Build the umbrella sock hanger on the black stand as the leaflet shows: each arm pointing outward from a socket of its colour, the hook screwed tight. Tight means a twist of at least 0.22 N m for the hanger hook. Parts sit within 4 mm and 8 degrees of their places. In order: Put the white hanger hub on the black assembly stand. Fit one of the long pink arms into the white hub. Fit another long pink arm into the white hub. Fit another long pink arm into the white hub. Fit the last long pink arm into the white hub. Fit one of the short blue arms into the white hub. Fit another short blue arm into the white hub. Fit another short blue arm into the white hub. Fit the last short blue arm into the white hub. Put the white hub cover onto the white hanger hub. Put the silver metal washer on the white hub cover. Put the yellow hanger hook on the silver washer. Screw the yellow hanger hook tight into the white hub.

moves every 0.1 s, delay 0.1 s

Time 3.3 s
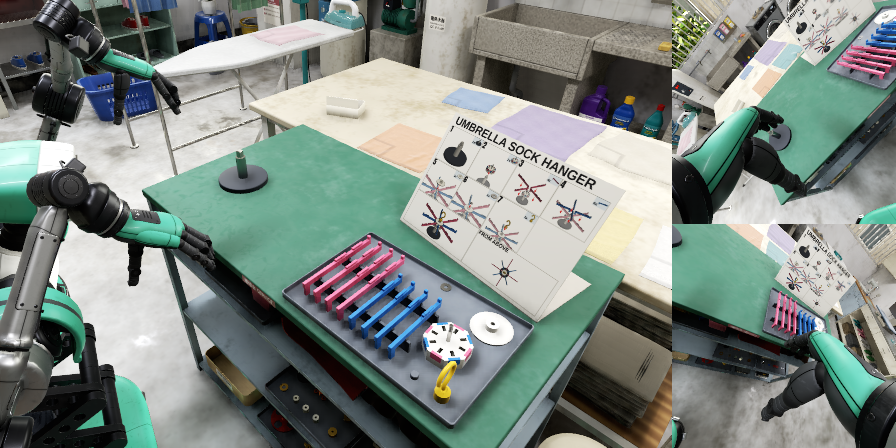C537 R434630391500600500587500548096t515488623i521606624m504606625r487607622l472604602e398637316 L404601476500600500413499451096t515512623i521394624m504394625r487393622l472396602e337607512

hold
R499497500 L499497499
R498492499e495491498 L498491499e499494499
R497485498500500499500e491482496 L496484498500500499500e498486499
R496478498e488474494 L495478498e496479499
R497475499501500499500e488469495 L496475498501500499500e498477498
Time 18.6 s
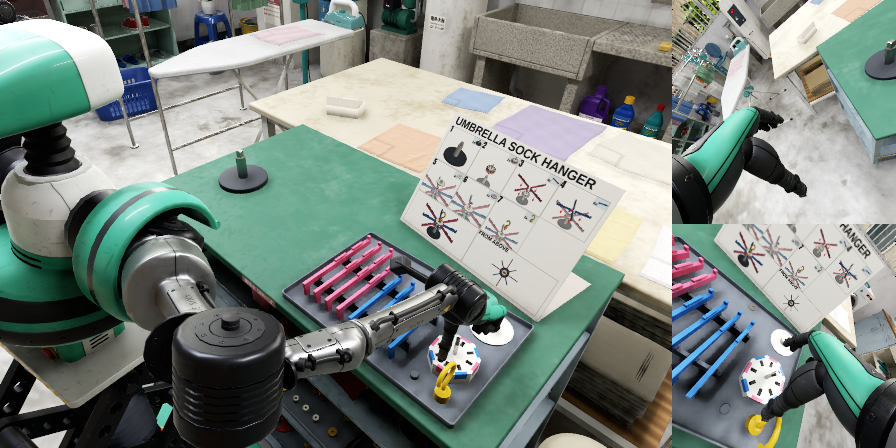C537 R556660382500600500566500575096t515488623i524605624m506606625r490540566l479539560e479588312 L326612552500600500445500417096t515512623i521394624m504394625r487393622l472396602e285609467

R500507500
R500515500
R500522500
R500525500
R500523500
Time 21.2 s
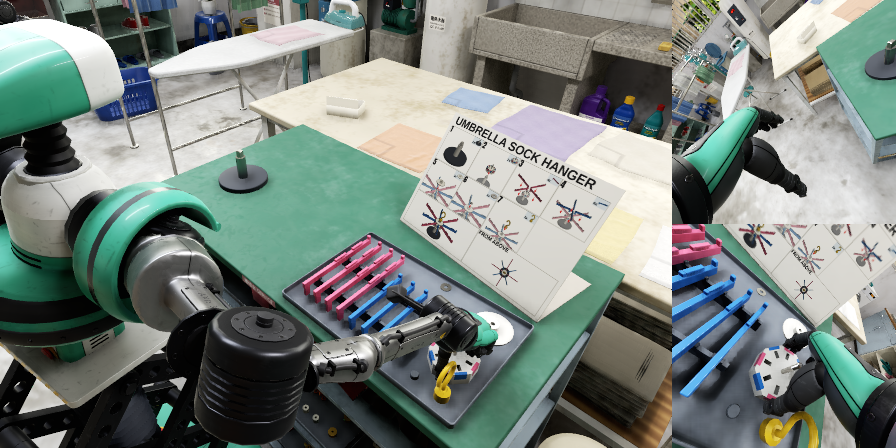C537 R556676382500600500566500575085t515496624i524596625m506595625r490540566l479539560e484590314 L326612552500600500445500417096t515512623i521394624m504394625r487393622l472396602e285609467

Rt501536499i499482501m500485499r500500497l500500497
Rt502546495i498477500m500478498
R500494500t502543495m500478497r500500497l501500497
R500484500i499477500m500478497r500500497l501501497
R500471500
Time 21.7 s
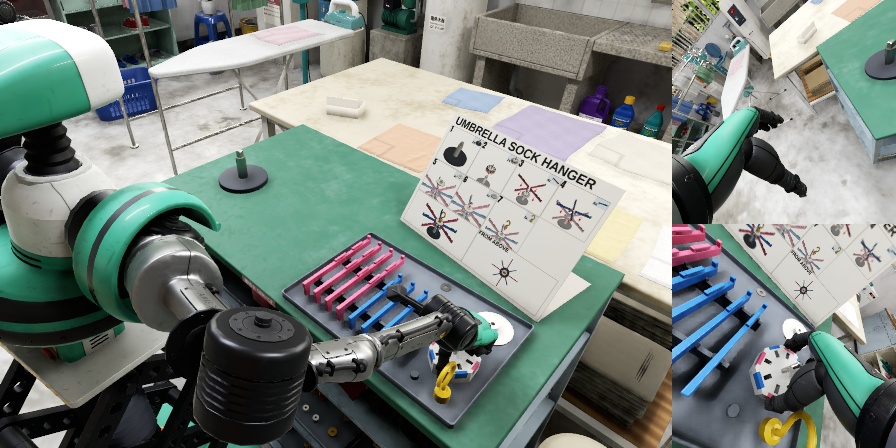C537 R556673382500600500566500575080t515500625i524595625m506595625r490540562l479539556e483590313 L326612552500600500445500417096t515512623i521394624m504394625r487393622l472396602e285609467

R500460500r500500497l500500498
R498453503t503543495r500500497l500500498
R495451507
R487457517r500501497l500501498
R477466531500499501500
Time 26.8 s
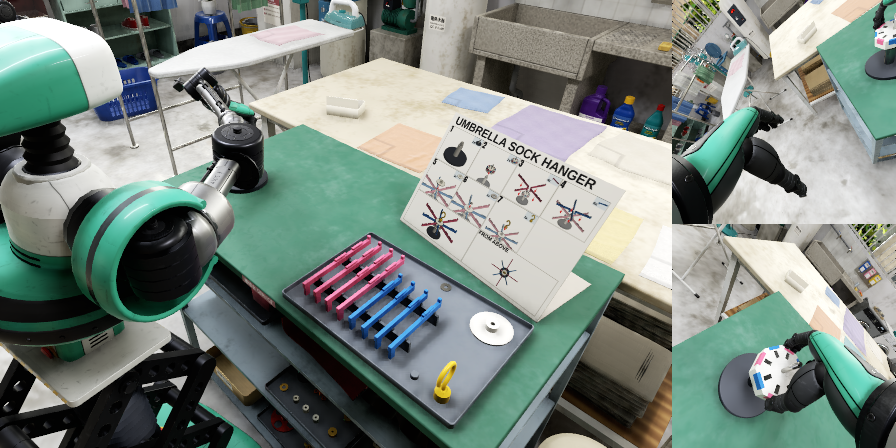C537 R433649542503600501553498585080t514500625i524594625m506595625r490543556l478542551e455606443 L326612552500600500445500417096t515512623i521394624m504394625r487393622l472396602e284608467

hold
hold
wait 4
Rt503542495
R499500499
hold
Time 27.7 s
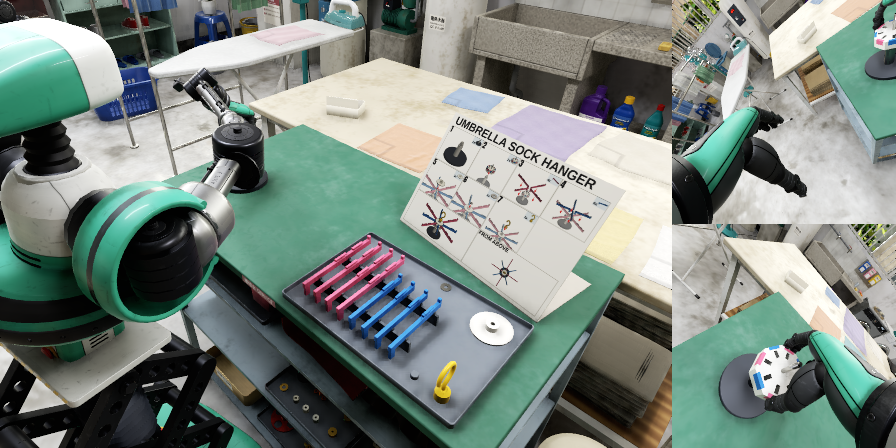C537 R432649542502600501553498585080t515500625i524594625m506595626r490543556l478542551e455606443 L326612552500600500445500417096t515512623i521394624m504394625r487393622l472396602e285609467

hold
hold
R500502500
R500505501
R499506500
R499505500
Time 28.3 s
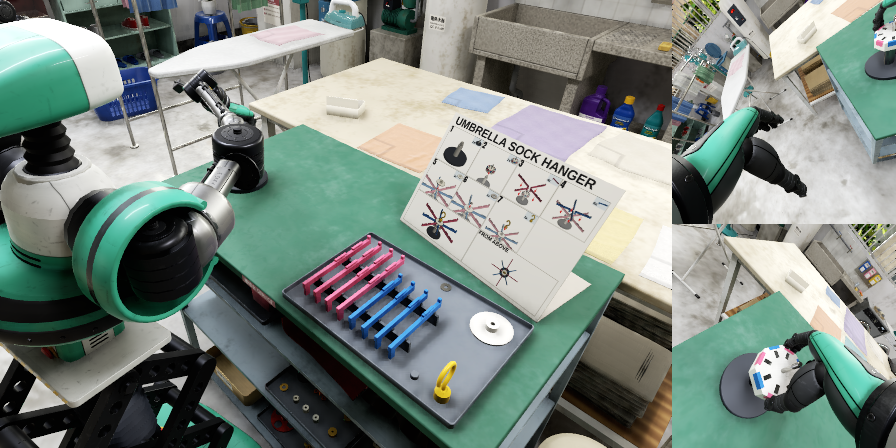C537 R432651543502600501553498585080t515500625i524594625m506594626r490543556l478542551e455607443 L326612552500600500445500417096t515512623i521394624m504394625r487393622l472396602e285609467

R500503499
R500503499
R500503499
R500504500
hold
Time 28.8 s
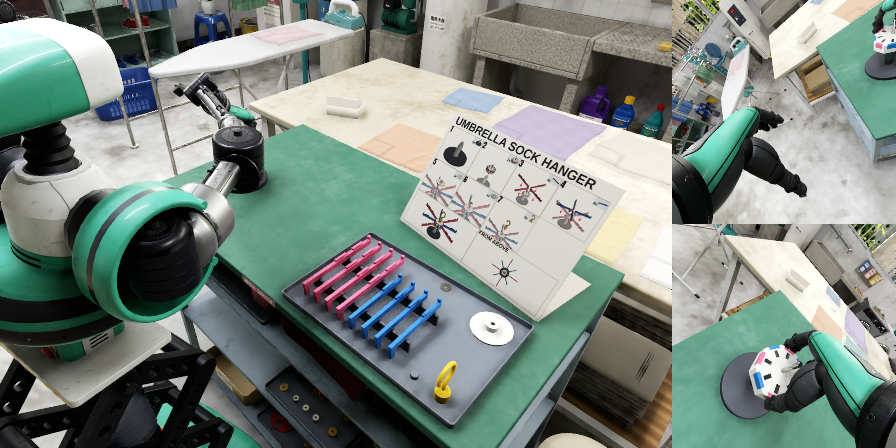C537 R432652542503600501553497585080t515500625i524594625m506595625r490543556l478542551e455607443 L326612552500600500445500417096t515512623i521394624m504394625r487393622l472396602e285609467

hold
hold
R499499499
hold
R499501499
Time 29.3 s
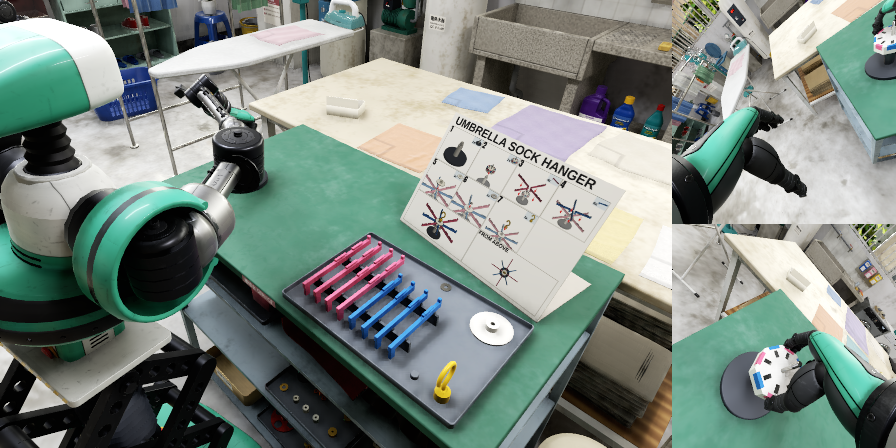C537 R432653543503600501553498585080t515500625i524594625m506595625r490543556l478542551e455608443 L326612552500600500445500417096t515512623i521394624m504394625r487393622l472396602e285609467

R499504499
R499508499
R499509499
R499507499
hold
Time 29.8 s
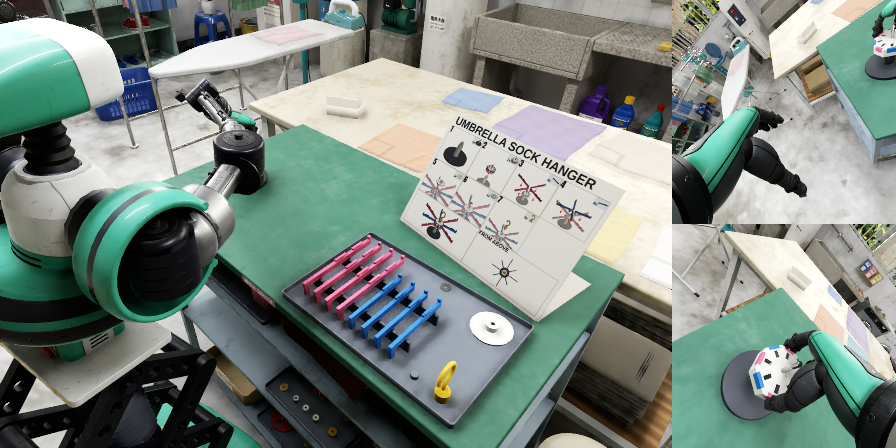C537 R433656543503600501553498585080t515500625i524594625m506595625r490543556l478542551e455610443 L326612552500600500445500417096t515512623i521394624m504394625r487393622l472396602e285609467

hold
hold
Rt501521500i499488501m500488500
Rt501500500i500500501m500499500
Rt500499500i500501500m500501500
Rt500499500i500501500m500501500
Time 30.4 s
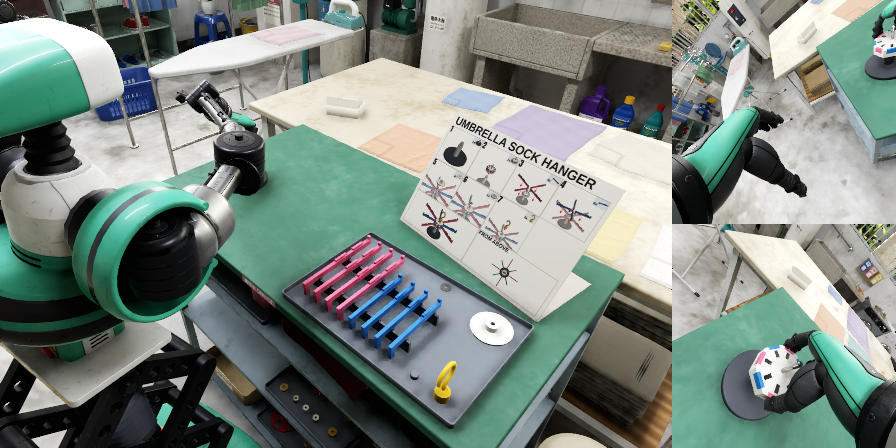C537 R432657542503600501553498585084t515498624i524597626m506597626r490543556l478542551e455610443 L326612552500600500445500417096t515512623i521394624m504394625r487393622l472396602e285609467

Rt500499500i500501500m500501500
R499500500t500498500i500502500m500502500
Rt500492499i500504500m500508500r500498504l501498502
Rt500491499i500506500m500510500r500499503l500499503
Ri500506499m500507500r500498507l501498506
Rr500500504l500499504
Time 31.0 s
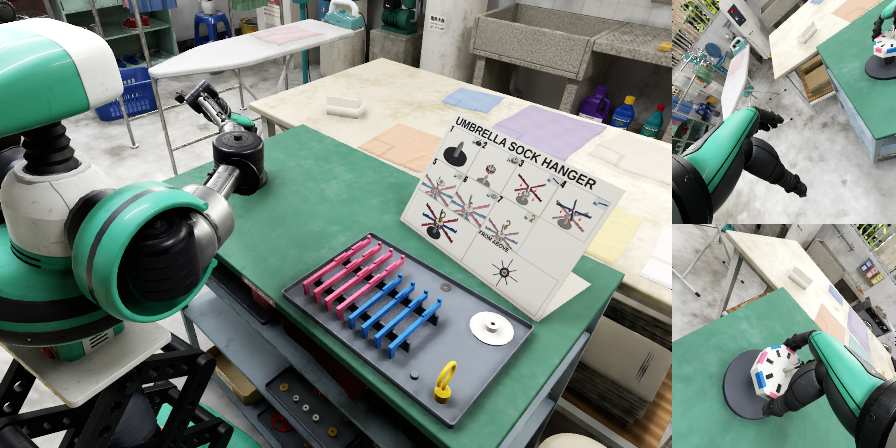C537 R432657542503600501553498585096t515489623i524604625m506606626r490542559l478541553e455610443 L326612552500600500445500417096t515512623i521394624m504394625r487393622l472396602e284609467

Rt500499500m500499500r500500504
Rr500500502l500500502
Rr500500502
hold
R500496499r500500502l500500501
R500489499r500499501
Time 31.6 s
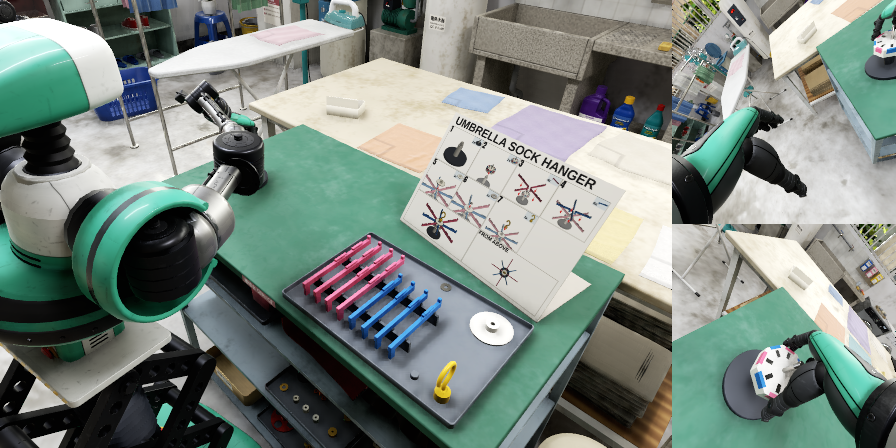C537 R432657542503600501553498585096t515488623i524606624m506606626r490541564l478540558e455610443 L326612552500600500445500417096t515512623i521394624m504394625r487393622l472396602e285609467

R500479500
R500471500r500499501l501499501
R502466497e503480498
R505467492e512476495
R508474488e518480494
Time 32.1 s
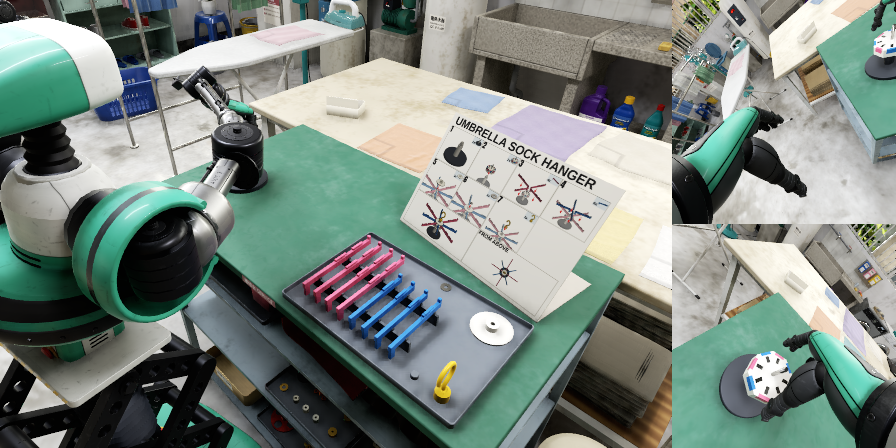C537 R433644542503600501553498585096t515488623i524606624m506606626r490540566l479539560e457602443 L326612552500600500445500417096t515512623i521394624m504394625r487393622l472396602e284608467

R509485486
R507493489
R503497495
hold
hold
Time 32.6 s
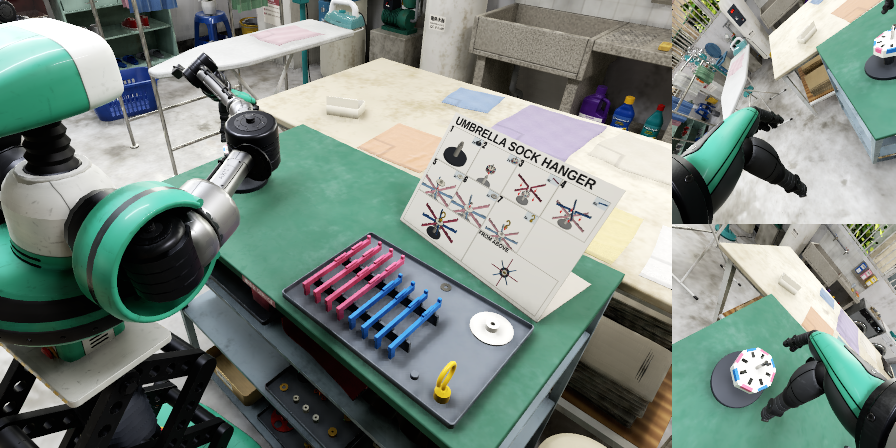C537 R436638537502600501553498585096t515488623i524606624m506606626r490540566l479539560e463599441 L326612552500600500445500417096t515512623i521394624m504394625r487393622l472396602e285609467

hold
R506500491500497500500t500504501i500497501m500497500
R513502481501494500500t500509502i500492501m500492500
R522503467501490500500t500513501i500488501m500489500
R528505456501486500500t500512501i500488500m500489500
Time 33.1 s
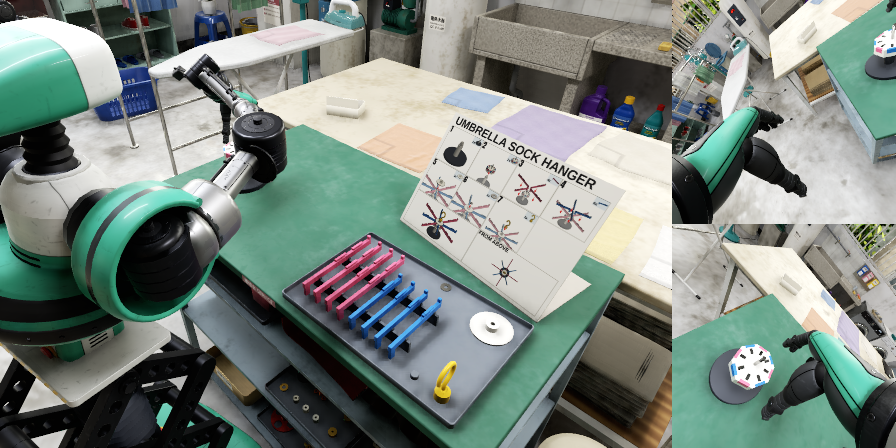C537 R439639533503600502548497587093t515493624i524599626m506601626r490540566l479539560e475600436 L326613552500600500445500417096t515512623i521394624m504394625r487393622l472396602e284609467

R533506448501483500500i500490500m500489500e564507454
R535506444500482500500t500504499i500489500m500488500e560507446
R536506442500482500500t500502498i500489500m500488500e553508440
R536507442500482500500t500507499i500489500m500488500e546510435
R536506443501482500500t500510500i500488500m500488500e539510429
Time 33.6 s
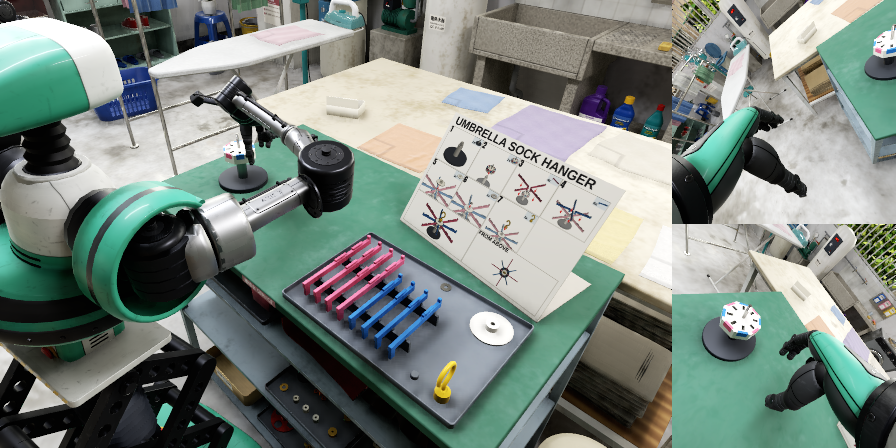C537 R456642506502600505521494598063t515505625i524581626m506583626r490540566l479539560e504604409 L326612552500600500445500417096t515512623i521394624m504394625r487393622l472396602e284608467

R536507443500481500500t500511500i500488500m500488500e531510426
R536507443500481501500t500511500i500487500m500487500e522508423
R536507442500482501500t500510500i500494500m500494500e513506422
R536506442501482501500t500510500i500495500m500494500e504503423 Le501502501
R536507443501481501500t500511500
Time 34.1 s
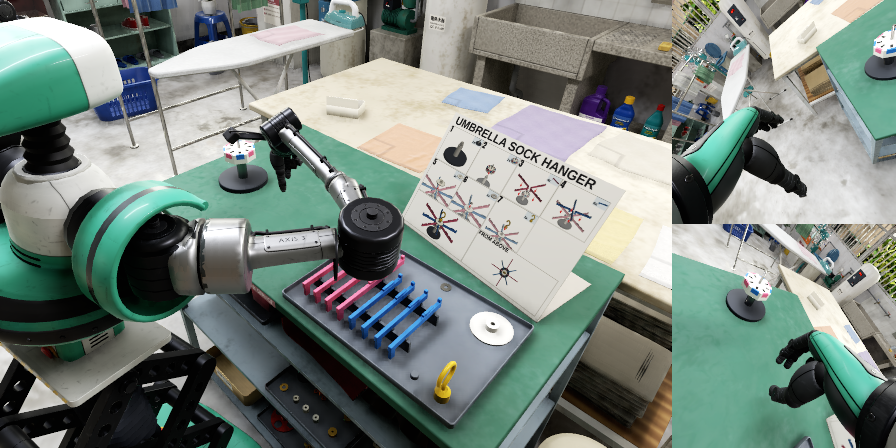C537 R474645478500600507490493599031t515520625i524566626m506566626r490540566l479539560e515608371 L326612552500600500445500417096t515512623i521394624m504394625r487393622l472396602e285609467

R537507444501481501500t500504499i499495499m500495499r500500499
R537506444501482501500t501515496i498491497m500491496r500500497l500501498
R537506443500482501500t500503500i500500499m500500499r499500500l500501500
R536506443500481501500t500508498i500498499m500498499r500500499l500500499
R537506443501481501500t499495502i501505502m500505502r500500502l500500501
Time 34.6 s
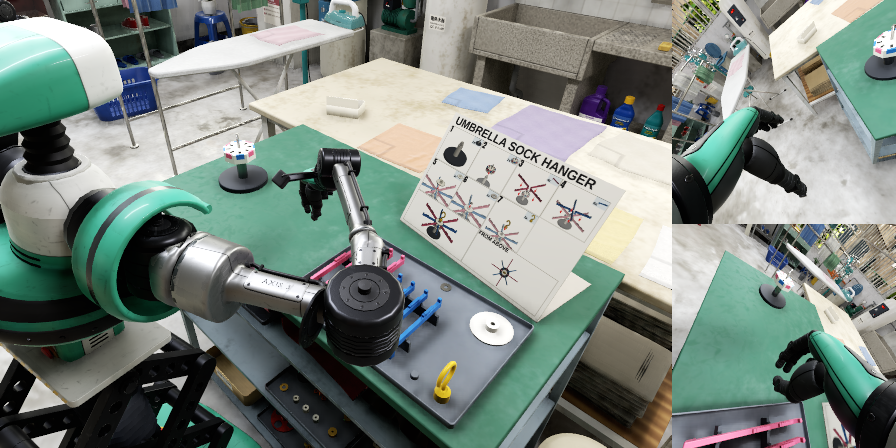C537 R492649450497600509459490591012t516533623i523560624m506560624r490540565l479540559e507607339 L326612552500600500445500417096t515512623i521394624m504394625r487393622l472396602e285609467

R537507444501481501500t500501500i500500501m500500501r500500501
R536509445500482501500t499496501i500503501m500503501l500500501
R533512449500483501500
R527519459500486501500e493503489
R520525471500490501500e497504496
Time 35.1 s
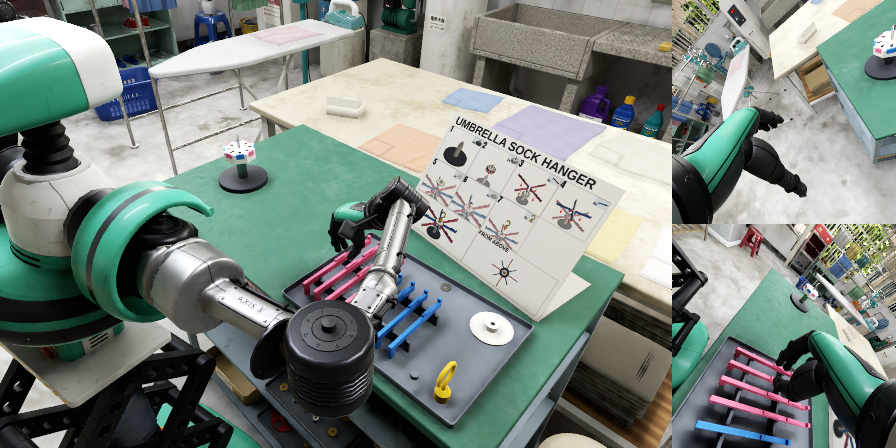C537 R510653423493599509434488574017t515531624i523563625m506563625r490540566l478539560e499604326 L326612552500600500445500417096t515512623i521394624m504394625r487393622l472396602e285609467

R511527484
R505524493499498500500
R501514498
hold
R500500500
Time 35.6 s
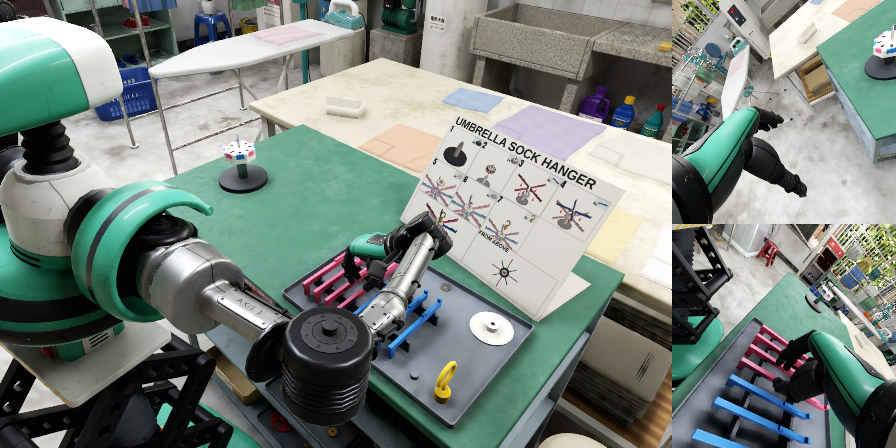C537 R514664417491599509429488569018t515530624i523563625m506563625r490540566l478539560e500605327 L326612552500600500445500417096t515512623i521394624m504394625r487393622l472396602e285609467

hold
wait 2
R501505501t500502500i500498500m500498500
R501511502500501500500t501503500m500499500
R501514502t501512497i499494498m500495498r500500498l501500498
R501514501t500501500i500499500m500499500r501500500l501500500
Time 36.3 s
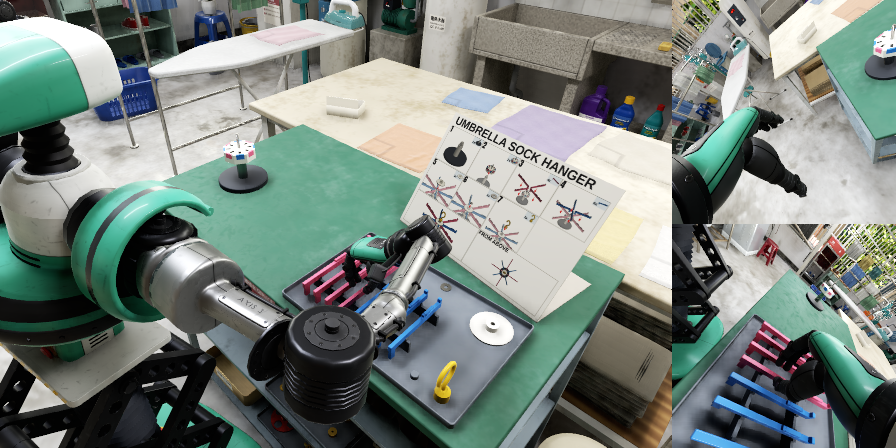C537 R514667418491599508430488570012t515534624i523561625m506562625r490540566l479539559e500605328 L326612552500600500445500417096t515512623i521394624m504394625r487393622l472396602e285609467

R501512500t501508498i500496499m500496499r500500498l500500499
R500510500t499495502i501502501m500501501r500500501l500500501
R500506500
Rt499494502
R500500500
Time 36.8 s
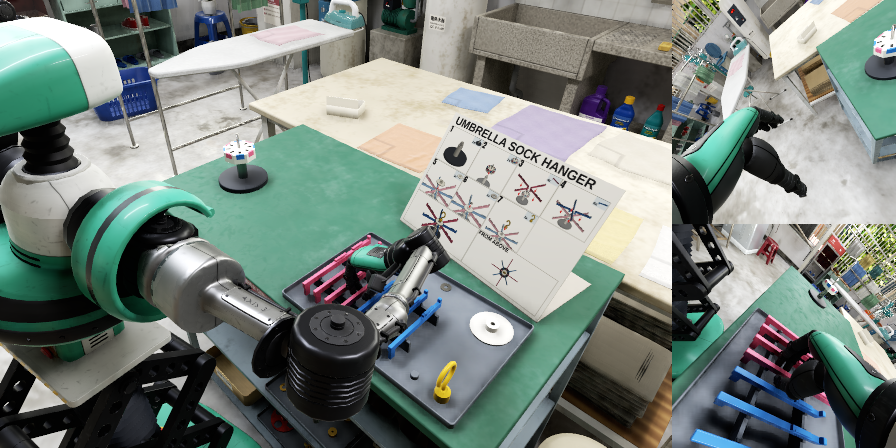C537 R514672418491599508430488570013t515533625i524561625m506560625r490540566l479539559e501606328 L326612552500600500445500417096t515512623i521394624m504394625r487393622l472396602e285609467

Rt500499500m500501501
hold
Rm500502501
hold
Rt500505500i500496500m500496500
Ri500495500m500495500
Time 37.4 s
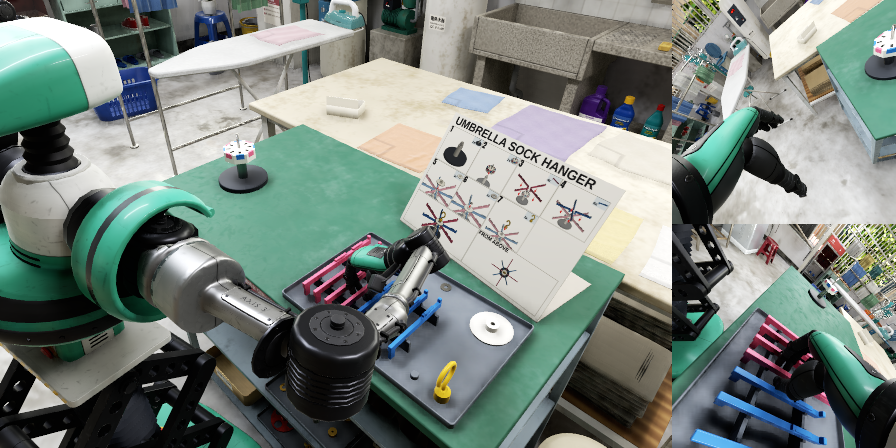C537 R514671418492599508430488570012t515533624i524560625m506560625r490540566l479539559e501606328 L326612552500600500445500417096t515512623i521394624m504394625r487393622l472396602e285609467

Rt500505500i500495500
Rt500505500i500498500m500499500
Rt501504499i499498499m500498499
Rt501510496i499495498m500495497r500501498l500500498
Rt502515494i498492497m500492496r500500497
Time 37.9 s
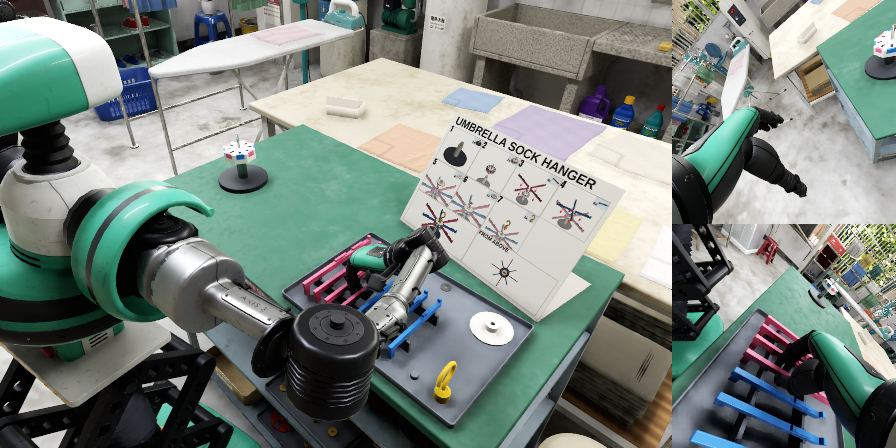C537 R514671418492599508430488570005t515537625i524557626m506557626r490540566l479539559e501606328 L326612552500600500445500417096t515512623i521394624m504394625r487393622l472396602e285609467

Rt502515494l501500497
Ri498492497m499492496r500500497
Rr500500497l501501498
Rl501500498
Rm500492497r500500497l500500498
R500495500
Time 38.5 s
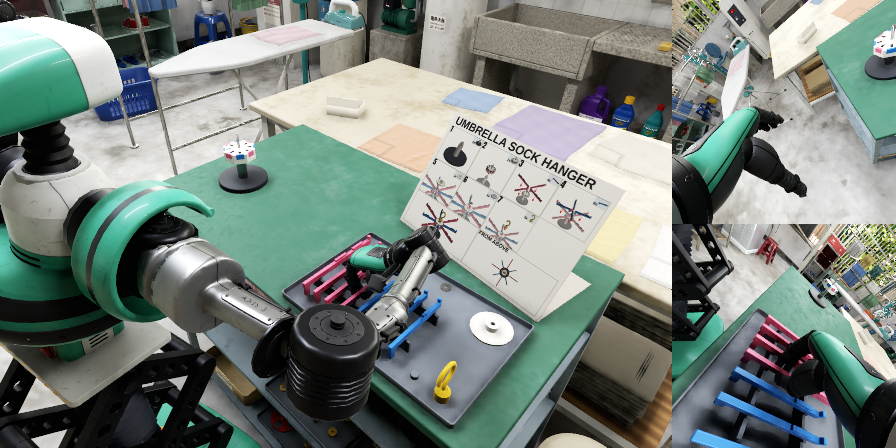C537 R514672418492599508430488570003t515538624i523556625m506557625r490540561l479540555e501606328 L326612552500600500445500417096t515512623i521394624m504394625r487393622l472396602e285609467

R500486500r500501497l500500498
R500474500
R499463500
R498455503500501500500t501515495r499501498l500501498
R495452509500503500500
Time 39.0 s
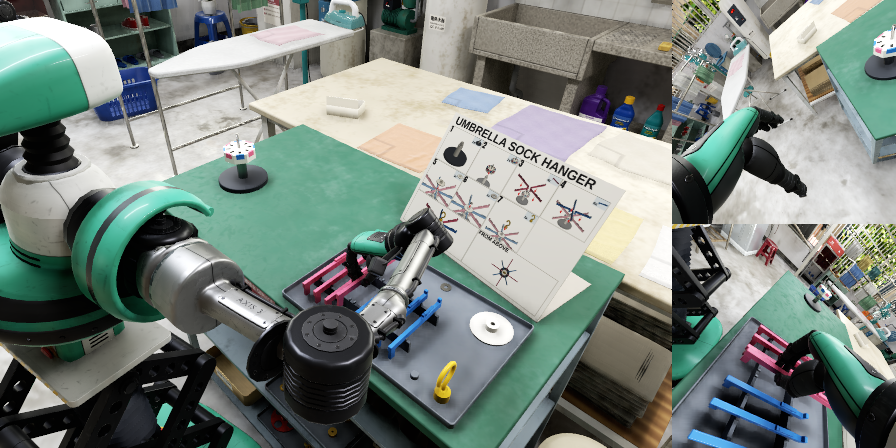C537 R514657418492599509430488570003t515538624i523556625m507556625r490541558l479540552e500604327 L326612552500600500445500417096t515512623i521394624m504394625r487393622l472396602e285609467

R488456520500507500500
R479466536500512500500r500502499l500501499
R473477548500516499500
R469485556500519499500
R467490558500520498500
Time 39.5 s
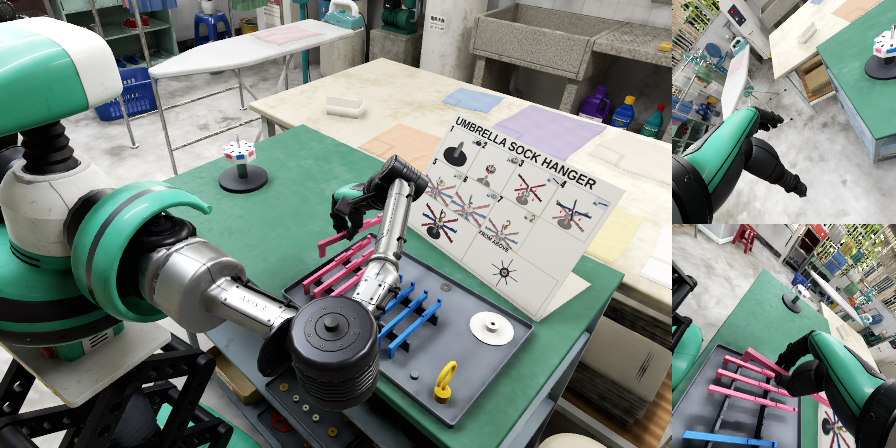C537 R504642437495599509447490584003t515538624i523556625m507556625r490543556l478541551e504605333 L326612552500600500445500417096t515512623i521394624m504394625r487393622l472396602e285609467

R466492559500520498500
R466491559501520498500
R467491560501521498500e520501556
R467491560500521498500
R467491560500520498500
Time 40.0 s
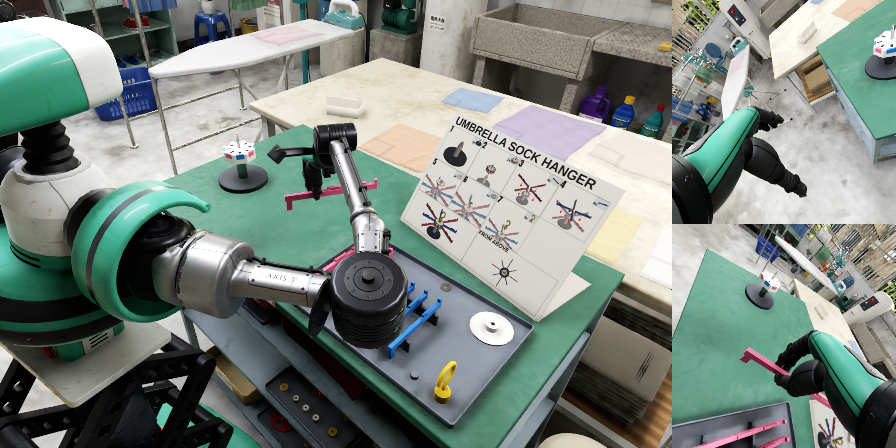C537 R487637466501600509479492597003t515538624i523556625m507556625r490543556l478541551e514606359 L326612552500600500445500417096t515512623i521394624m504394625r487393622l472396602e285609467

R466492560500520498500
R466492560500521498500e496490579
R467492560500521498500e486487581
R467492560500521498500e477486579
R467492560499520498500e467486577
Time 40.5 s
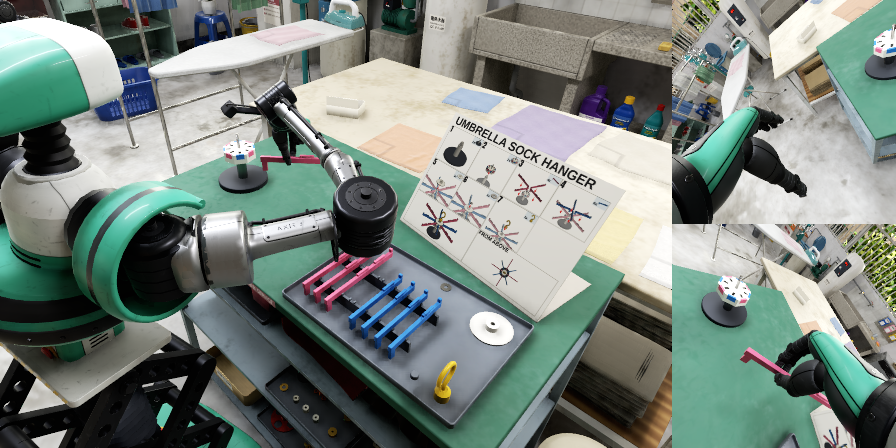C537 R470633496506600506514493599003t515538624i523556625m507556625r490543556l478541551e509602398 L326612552500600500445500417096t515512623i521394624m504394625r487393622l472396602e285609467

R467493560499520498500e458485573
R467493560499520498500e449485568
R468497558499520498500e441489563
R472503552499518498500i499493498m499492496e441494551
R479517538500513498500e453503536
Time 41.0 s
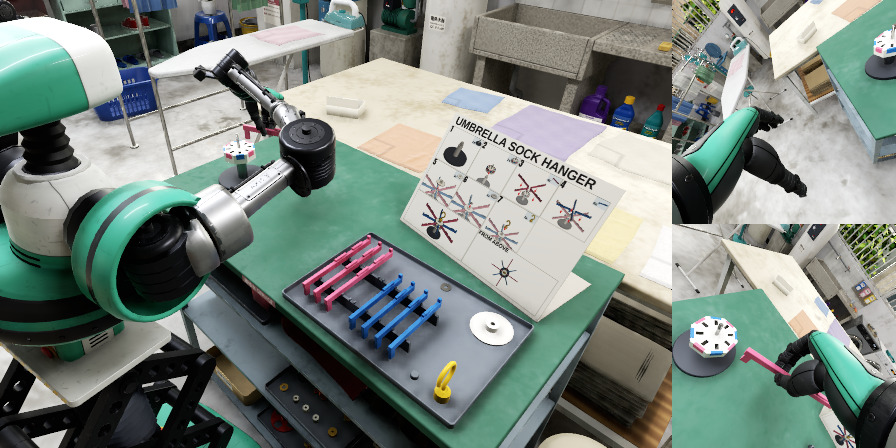C537 R454631525509600500546495589003t515538624i523556625m507556625r490543556l478541551e483596430 L326612552500600500445500417096t515512623i521394624m504394625r487393622l472396602e285609467

R487526524500508499500e470508520
R496527511501504499500e488511508
R500521503
R501512500
hold
